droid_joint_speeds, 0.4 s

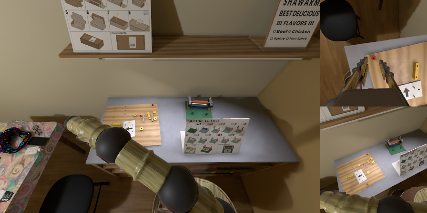R joints -73 51 19 52 0 56 -25, 262 746 87, 1 1 -100, 99 13 1, 36. Torso joints 268. Base. Camera 48 219 931, 60 13 -79, 22 -98 1

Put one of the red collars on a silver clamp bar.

[0.00, 0.13, 0.01, -0.06, 0.00, -0.08, 0.00, 0.73, 0.000, 0.000, 0.000, 0.000]
